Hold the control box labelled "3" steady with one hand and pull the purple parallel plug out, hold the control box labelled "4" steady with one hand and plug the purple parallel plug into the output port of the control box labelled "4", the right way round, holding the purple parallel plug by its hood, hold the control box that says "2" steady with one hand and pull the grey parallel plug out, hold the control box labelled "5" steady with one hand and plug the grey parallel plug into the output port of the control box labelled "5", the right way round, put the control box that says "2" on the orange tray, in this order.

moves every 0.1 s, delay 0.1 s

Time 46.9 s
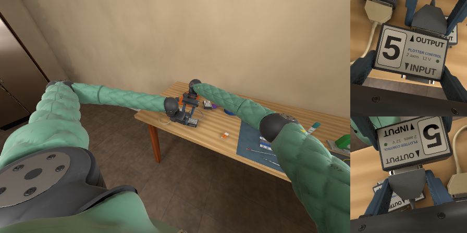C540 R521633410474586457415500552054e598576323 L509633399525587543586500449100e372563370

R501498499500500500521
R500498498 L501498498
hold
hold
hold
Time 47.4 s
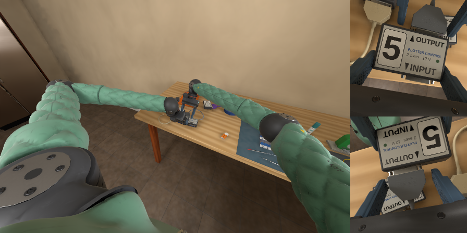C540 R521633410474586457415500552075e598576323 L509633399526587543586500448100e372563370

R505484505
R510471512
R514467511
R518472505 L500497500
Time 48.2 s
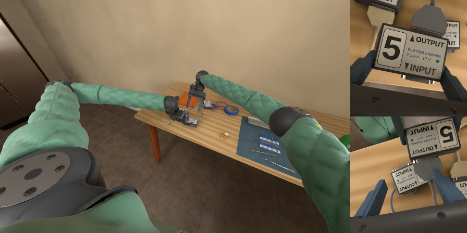C540 R534619412474586457415500552075e605568321 L508633404526587542586500449100e371562369

R508499493 L485498553501498500500e501496501
L485498552501498500500
R500498498 L486497554501498500500
L487497552501498500500
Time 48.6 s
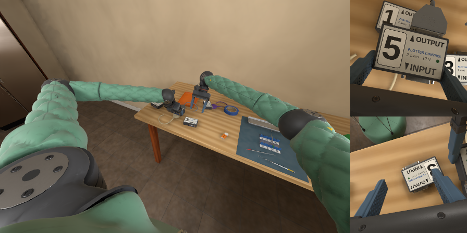C540 R538620409474586457415500552075e610569319 L502633426525587543587500451100e369561368

L487497552501498500500
L487497552501498500500
L487497553501498500500
L486497554501498500500e517501512
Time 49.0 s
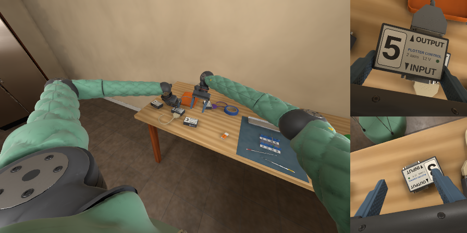C540 R538619409474586457415500552075e610569319 L497633449523587544589500454100e372561370

L486498553501498499500e520500514
L487497553501498499500
L487497553501498500500
L487497552500498500500
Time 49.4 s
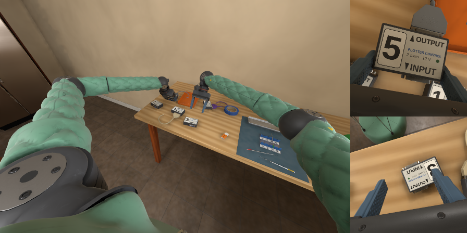C540 R538619409474586457415500552075e610569319 L491633473523587544590499456100e378560374

L487503551501498500500
L488509547501498500500
L491520535501498500500
L495528519
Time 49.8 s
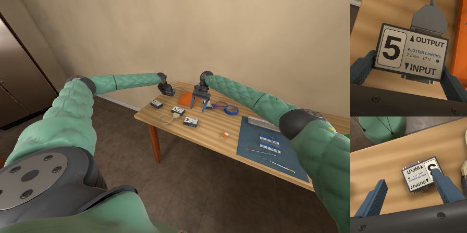C540 R538619409474586457415500552075e611568318 L485636496521587544591499458100e387562380

L498527507
L500519500e516510507
L501511497
L501505498
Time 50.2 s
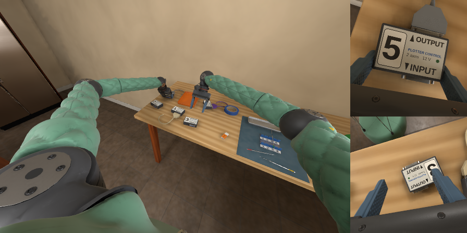C540 R538619408474586457415500552075e611568318 L483647501521587545591499459100e392566381

hold
hold
hold
L500498498500500500510
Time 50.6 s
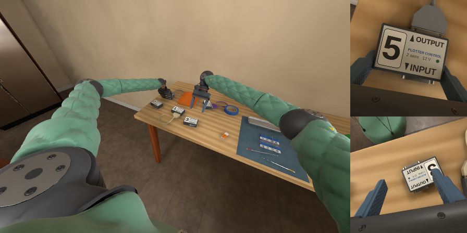C540 R538619409474586457415500552075e611568318 L483649502521587545591499459100e392567382

hold
hold
hold
L499490494
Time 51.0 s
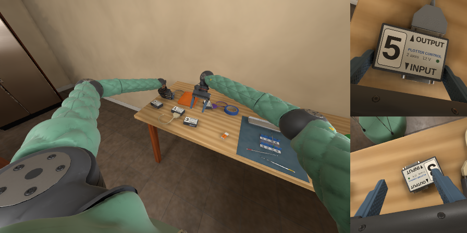C540 R538619409474586457415500552075e611568318 L483649502521587545591499459110e393567382

L496477487
L492467482500498500500
L491466480499495501500
L491473483498489501500
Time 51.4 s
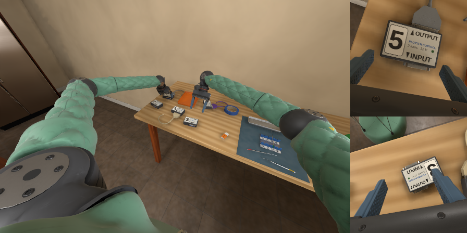C540 R538619409474586457415500552075e611568318 L481640496519587546592500462110e387564379

L490485486496480501500
L490492488495473501500e512497507
L491497490494472501500
L491498490494472501500
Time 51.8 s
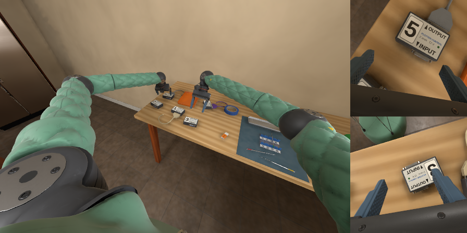C540 R538619409474586457415500552075e610568319 L476634491504590544600499492110e384560378

L492499490495472500500
L492499489495472499500
L491499489495471499500
L492499489495472498500e518502509
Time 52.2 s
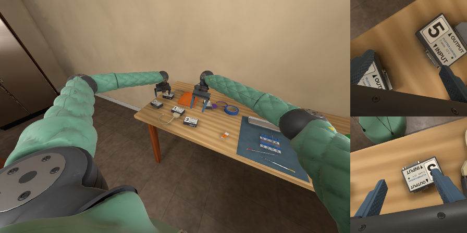C540 R538619409474586457415500552075e610568318 L472635487488593535594499534110e388560380

L493499489495472498500
L493498490496472498500
L494499489496472497500
L494498489496473496500
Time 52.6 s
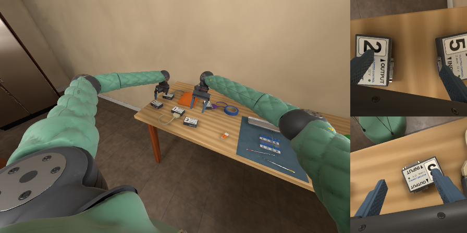C540 R538620409474586457415500552075e610569318 L469636483479595522572500570110e391561382

L494499489497472496500
L494500489497472496500e510505504
L495499489498472495500e508504504
L495498490499472495500e506504503
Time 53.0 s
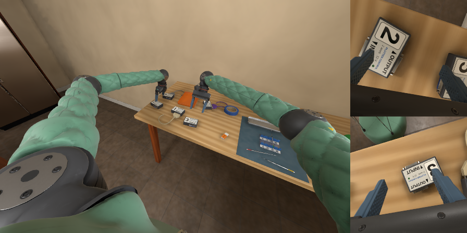C540 R538619409474586457415500552075e610569318 L467636479479598508537500593110e392562382

L495498490499472495500
L495498490499471495500
L495499490499473495500
L495499490500473495500
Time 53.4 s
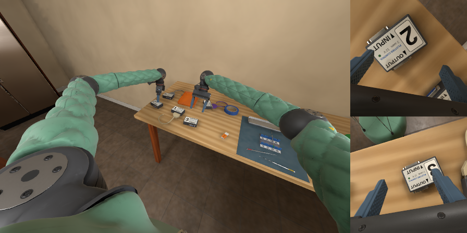C540 R538619409474586457415500552075e611568318 L464636475485599500495500600110e389562380

L496498491501472495500
L496499491502472495500
L495498492502472495500e496503497
L496498492502473496500e496500497
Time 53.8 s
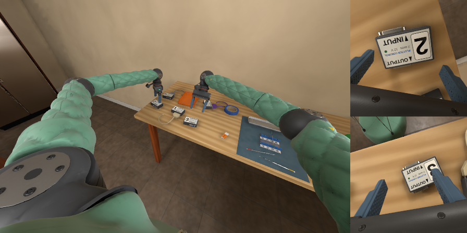C540 R538619409474586457415500552075e611568318 L462636472494600497454500589110e384564378

L496499493503477496500
L497499494502481497500
L498497496502486498500
L499498497501491499500
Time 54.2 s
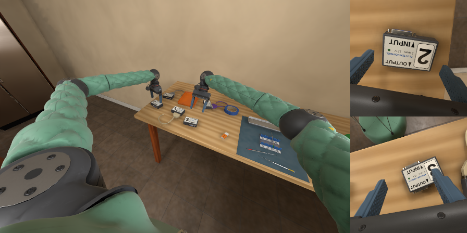C540 R538619409474586457415500552075e611568318 L461636470499600499428500570110e379563374

hold
hold
L500498498
hold
hold
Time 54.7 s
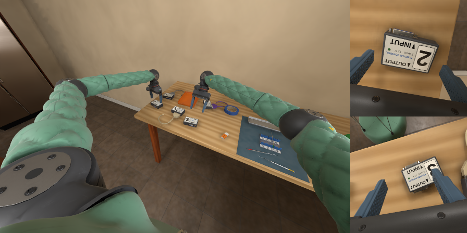C540 R538619409474586457415500552075e611568318 L461636470500600500425500566110e378563374

L500506498
L500515498
L500522499
L500524499
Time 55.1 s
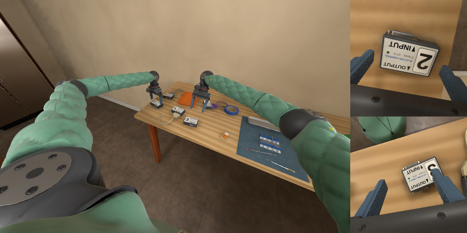C540 R538619409474586457415500552075e611568319 L460640469500600500425500566110e378564374

L500521498
L500513498
L500506498
hold
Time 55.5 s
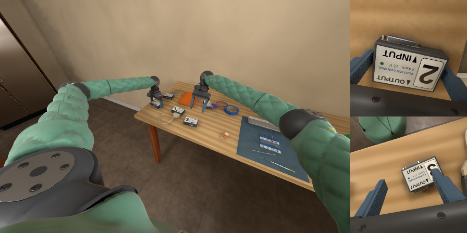C540 R538619409474586457415500552075e611568318 L460650469500600499425500566110e379567374

hold
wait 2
L500498499501500500460
L500498499501500500460
L500497499500500500460
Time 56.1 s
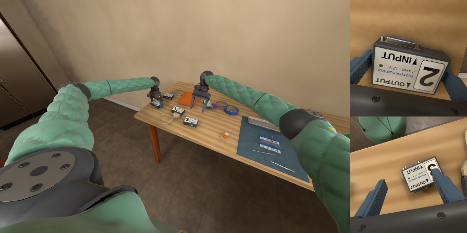C540 R538619409474586457415500552075e611568318 L460650469500600500425500566110e379567374

L500497499500500500490
L501489498500500500490
L501473498500500500490e506495504
L503463500500501500500e508491506
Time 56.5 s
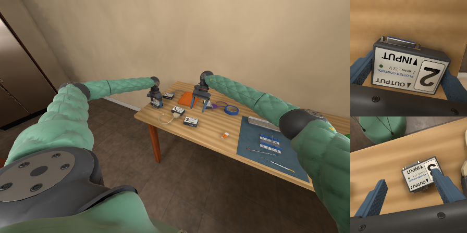C540 R538619409474586457415500552075e611568318 L460649469500600500425500566100e379567374

L508464501500503500500
L520472505500507500500
L535482511500513500500
L546491515500516500500
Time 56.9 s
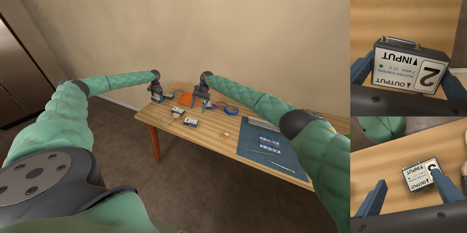C540 R538619409474586457415500552075e611569319 L464636471500600500429500570100e381564376

R501499499 L549495515500517501500
L549496515501518500500
L548496515501518500500e555506523
R499497497 L546496514501518500500e555503521
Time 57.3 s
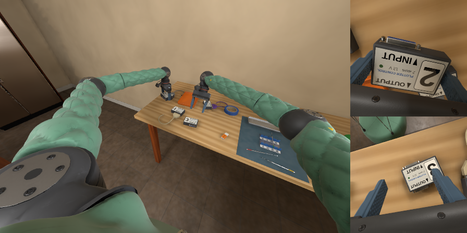C540 R538620409474586456415500552075e610569318 L485634478500600500449500586100e398565384

L548496514501518500500e559503520
L547497515501517500500
L548497515500517500500
L549497515500518500500
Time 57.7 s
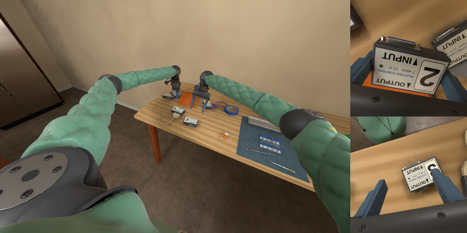C540 R538619409474586457415500552075e610568318 L504634485500600500473500596100e418565391

L549497515501518500500
R500498498 L547500515501517500500
L546506514501517500500
L537516511501514500500e573513499
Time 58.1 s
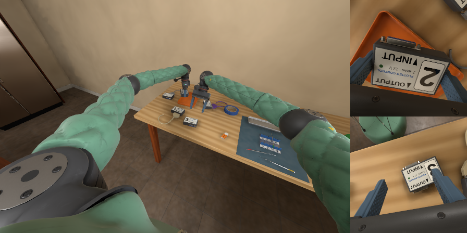C540 R537619408474586457415500552075e610568318 L525634492500600499499501600100e442566395

L521526505501508500500e556516497
L509527501501504500500e541518495
L501522499e532518496
L499514498e527514496
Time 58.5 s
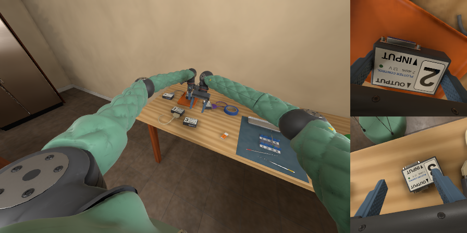C540 R537620408474586457415500552075e609568318 L536645496500600499514501599100e458571395

L499506498
L500501498
hold
L500498498
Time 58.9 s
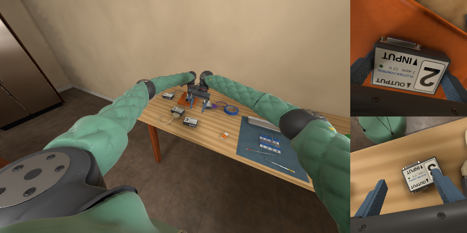C540 R537619408474586457415500552075e610568318 L536649496500600500514500599100e459573395

hold
hold
L500498498500500500510
hold
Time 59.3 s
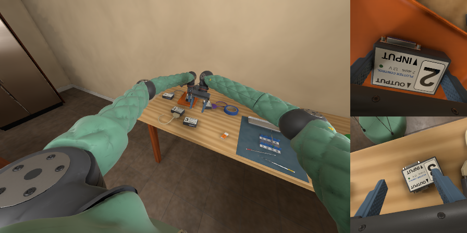C540 R537619408474586457415500552075e609568318 L536650496500600500514500599100e459573395

hold
hold
L500488498
L500473498
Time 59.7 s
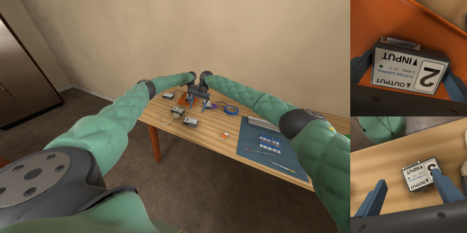C540 R537619409474586457415500552075e609568318 L536650496500600500514500599110e459573395

L499462496
L498460493
L496464487
L495467481e490488500
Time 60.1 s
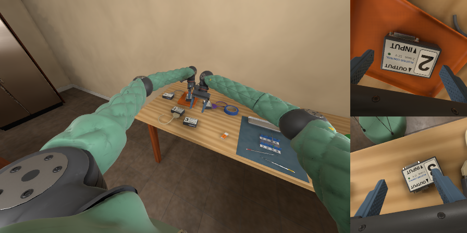C540 R537619408474586457415500552075e610568318 L535637495500600500514500599110e455568396

L493472479e488491500
L494479482e495498500
L497488488e503501499
L499494493
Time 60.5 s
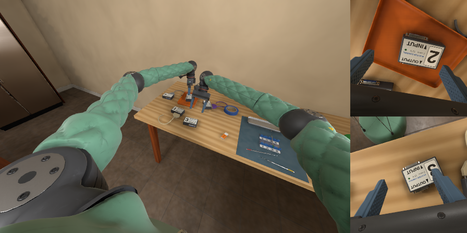C540 R537619409474586457415500552075e610568318 L533626488500600500514500599110e444563396

hold
hold
hold
hold
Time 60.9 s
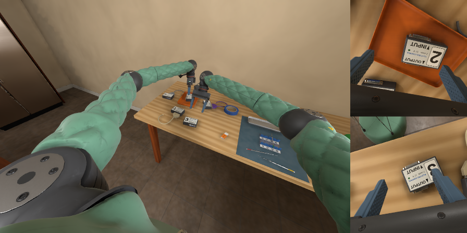C540 R537619409474586457415500552075e610568318 L533624486500600500514500599110e442561396

hold
hold
L501497498
hold
hold
